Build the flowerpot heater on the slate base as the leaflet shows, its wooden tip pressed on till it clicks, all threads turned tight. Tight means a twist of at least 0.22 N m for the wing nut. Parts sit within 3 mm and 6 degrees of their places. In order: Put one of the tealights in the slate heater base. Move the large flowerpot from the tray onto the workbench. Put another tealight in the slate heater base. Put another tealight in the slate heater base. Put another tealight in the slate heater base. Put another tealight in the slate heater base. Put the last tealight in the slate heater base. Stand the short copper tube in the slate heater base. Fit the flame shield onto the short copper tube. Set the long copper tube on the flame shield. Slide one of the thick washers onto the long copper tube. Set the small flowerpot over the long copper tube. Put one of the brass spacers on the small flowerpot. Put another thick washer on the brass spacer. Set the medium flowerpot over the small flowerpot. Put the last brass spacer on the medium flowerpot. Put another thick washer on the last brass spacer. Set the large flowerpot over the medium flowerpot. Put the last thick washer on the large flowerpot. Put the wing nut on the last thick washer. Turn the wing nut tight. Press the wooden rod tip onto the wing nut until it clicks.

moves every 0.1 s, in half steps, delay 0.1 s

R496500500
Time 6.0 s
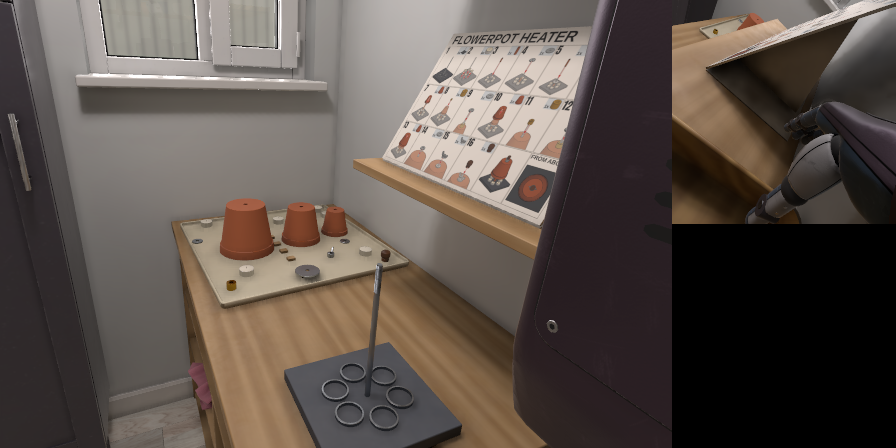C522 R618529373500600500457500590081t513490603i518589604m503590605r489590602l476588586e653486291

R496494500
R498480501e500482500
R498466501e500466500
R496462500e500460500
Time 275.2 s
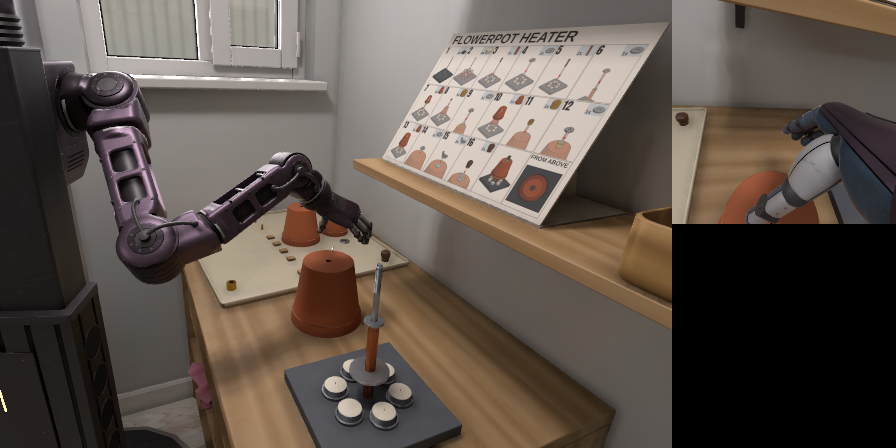C522 R508585454504588547600500493081t513491604i518586605m503588605r490588602l477584588e433572395

R472522605501486502500e536502528
R474522604501486502500e538506538
R478522607501486502500e537516553
R483520608501486502500e546504552
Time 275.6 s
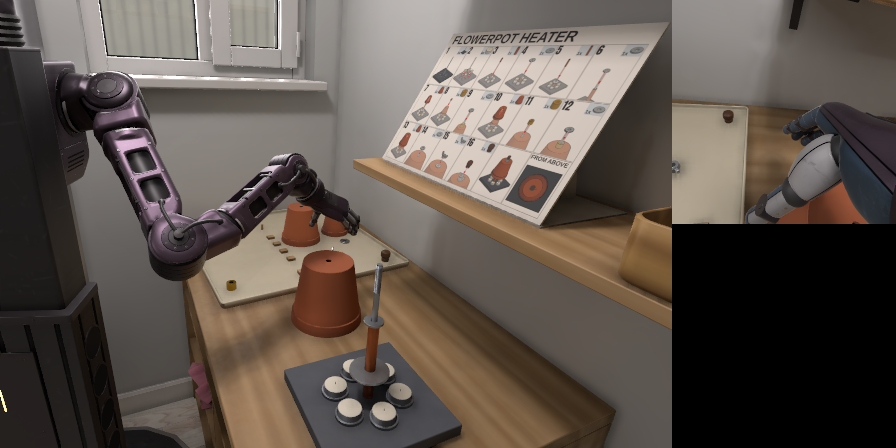C522 R502590476498588548600501503081t513491604i518586605m503588605r490588602l477584588e439574402

R485518607501486502500e554490550
R490516607502490499500e551496561
R492512608502492499500e542506575
R496510610e539506586
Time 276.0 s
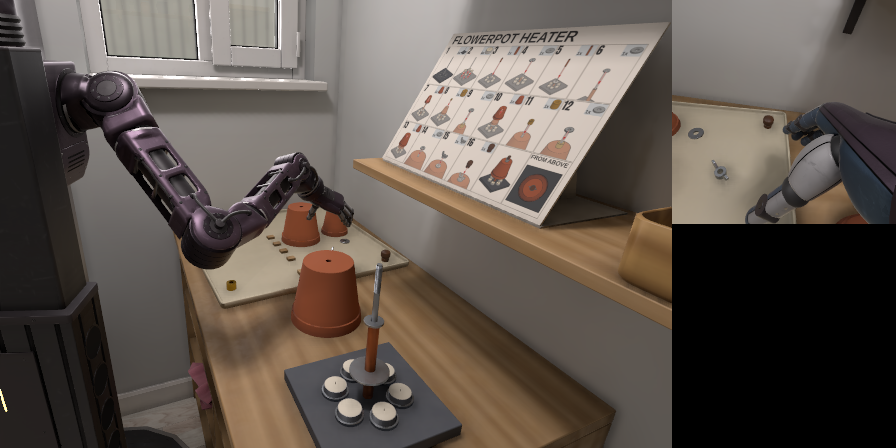C522 R500594499493587548599501511081t513491604i518586605m503588605r490588602l477584588e449575414

R499510611e535500590
R504508613502498499500e533496594
R508504608e530492593
R510504607502498499500e527486595
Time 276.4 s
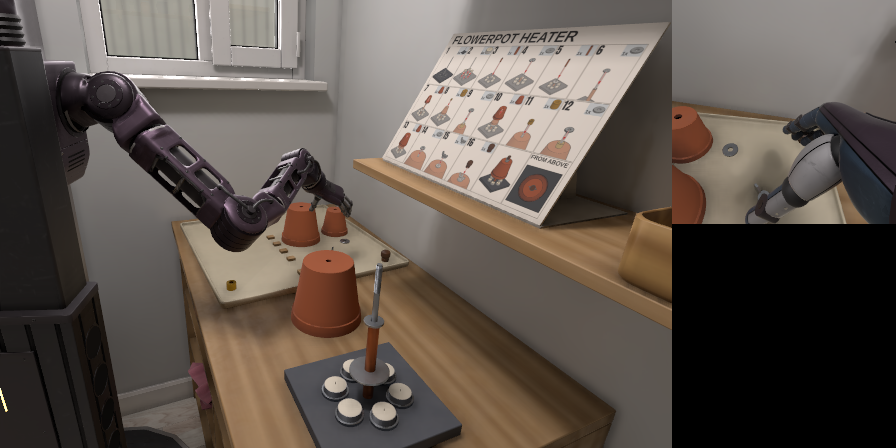C522 R501596522492587548599501513081t513491604i518586605m503588605r490588602l477584588e457575433

R512504610502498499500
R512502610501498497500
R511502609501498497500
R513502603502498499500
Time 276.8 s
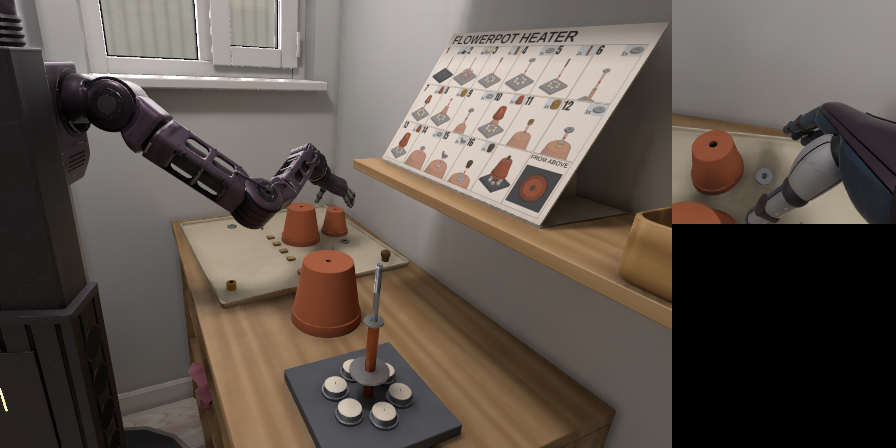C522 R503597546492587548599501515081t513491604i518586605m503588605r490588602l477584588e461571454

R511502597503498498500
R507500577
R503500554
R499500526
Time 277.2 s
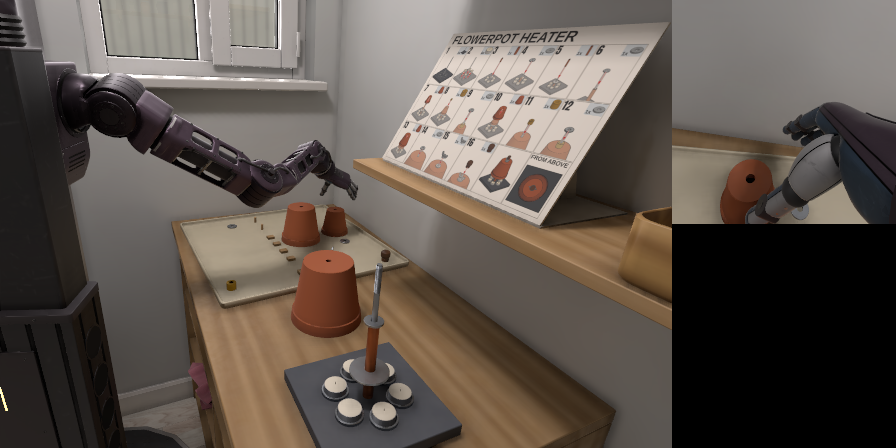C522 R506598564492587549599500516081t513491604i518586605m503588605r490588602l477584588e459567474

R498500508
hold
hold
hold
hold
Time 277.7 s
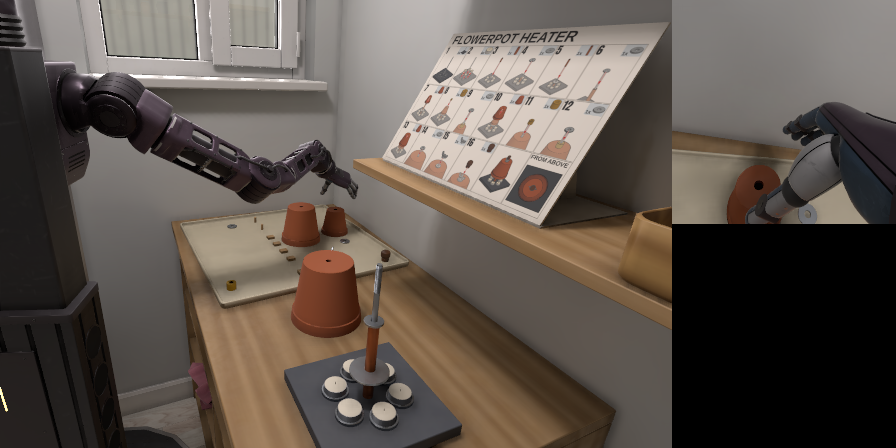C522 R506598566492587549599500516081t513491604i518586605m503588605r490588602l477584588e457566478

hold
R498500497
hold
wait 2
R495516507
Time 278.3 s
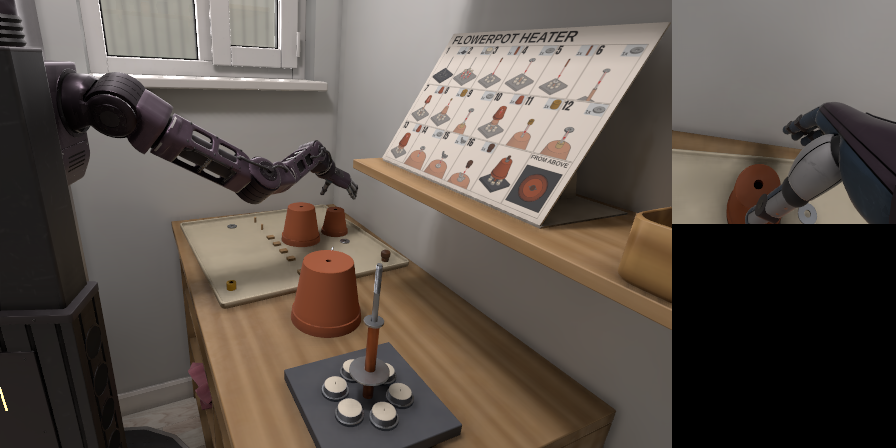C522 R506598566492587549599500516081t513491604i518586605m503588605r490588602l477584588e457566478

R493534516500498500500
R492546518
R495546515
R497544506
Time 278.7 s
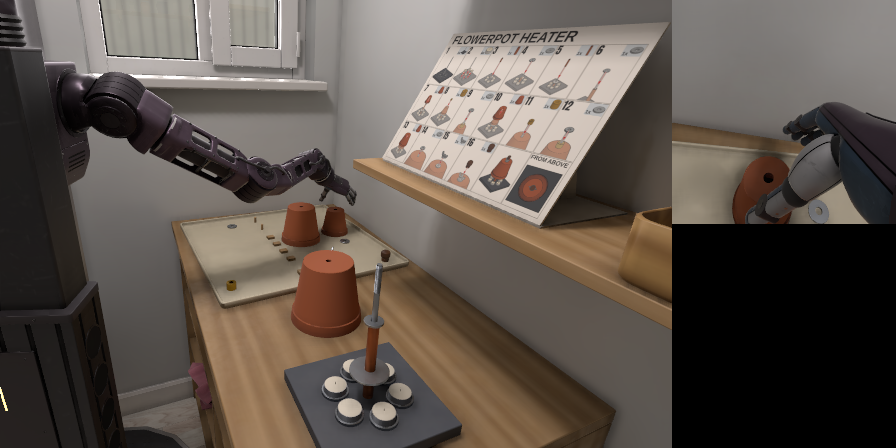C522 R505606569491587549599500517081t513491604i518586605m503588605r490588602l477584588e455567481

R497540502
R497538499
R497532499
R499518498
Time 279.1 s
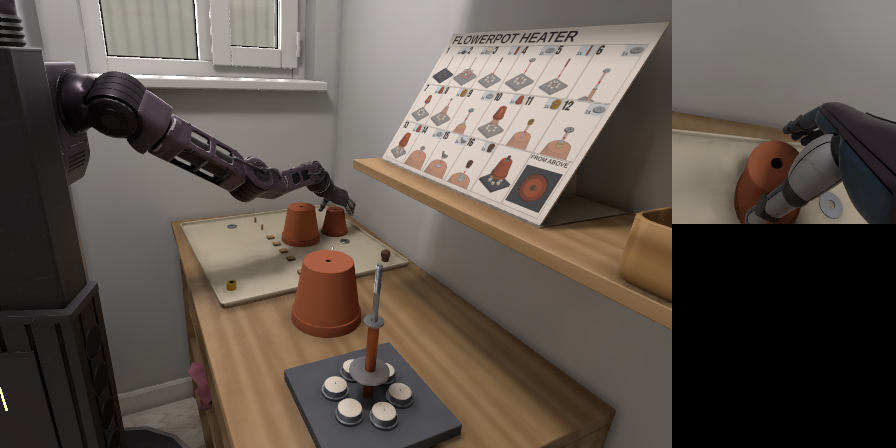C522 R505615570491587549598500517081t513491604i518586605m503588605r490588602l477584588e452568485

hold
hold
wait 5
R498500497t500508501i500497500m500495500r500496500l500495503
R496502498500502500500i500497500
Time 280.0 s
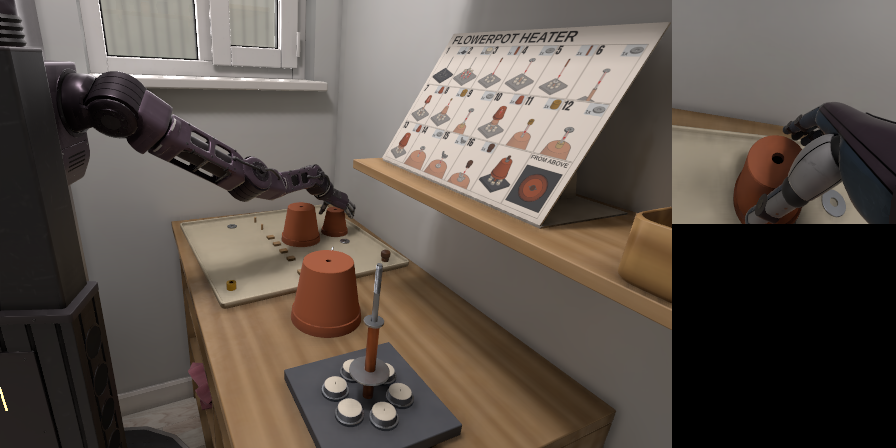C522 R505616570492587549599500517081t513491604i518586605m503588605r490588602l477584588e451568486

Rm500495500r500496500
R497500499t500504500i500501499m500495500r500496500l500497501
Rt500504500i500503499m500495500r500496500l500494502
Rt500504500i500506498m500495500r500496500l500491501
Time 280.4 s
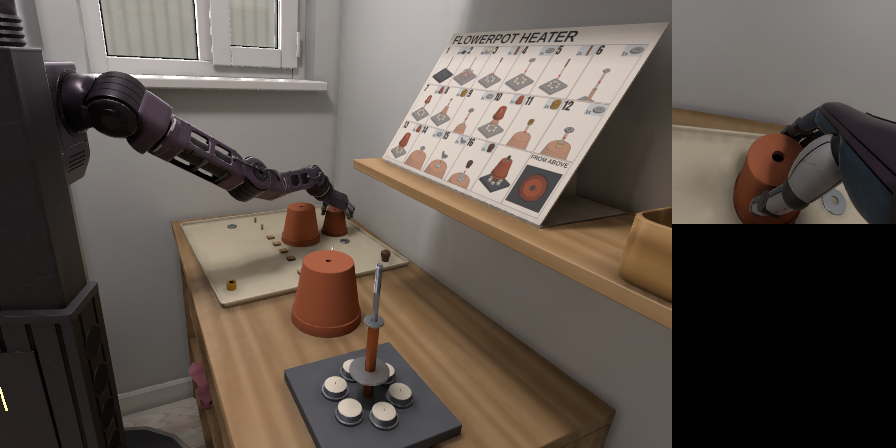C522 R505617570492587549599500516067t513500605i517579607m503580605r490582602l477578590e451568486

Rt500504500i500508498m500495500r500496500
Rt500504500m500495500r500496500l500495500
Rt500504500m500495500r500496500l500494500
Rt500499500m500498500r500496500l500494500
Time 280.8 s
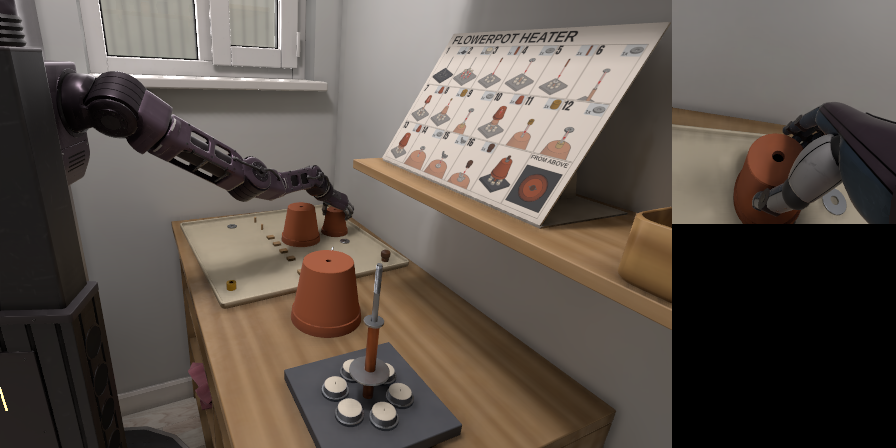C522 R505617570492587549599500516064t513504605i517586605m503575605r490577602l477569592e450568486

Rt500507500i500497501r500499500l500510499
Rt500517499i500492502m500496499
Rt501524498i500488503m500494500
Rt501520498m500492499
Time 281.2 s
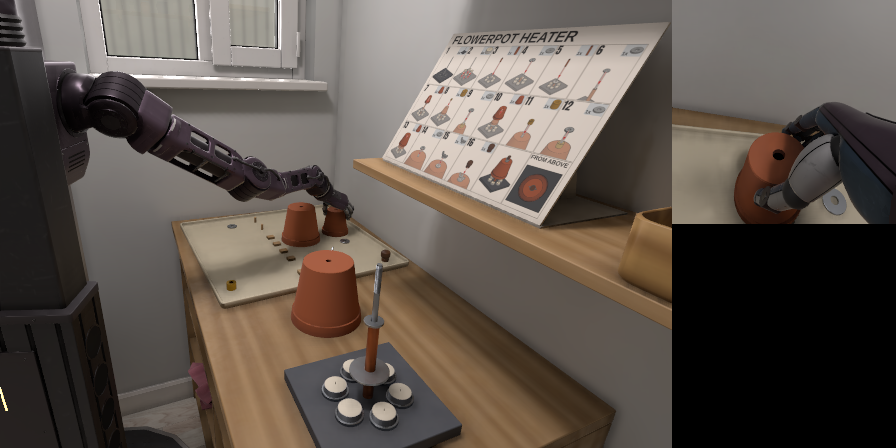C522 R505617570492587549599500516058t513508605i517581607m503577605r490575602l477576591e450568486

Rt501519497i500492501m500486499r500498500l500498501
R499498498
Rt500519497
Ri499495500
hold
R496490498
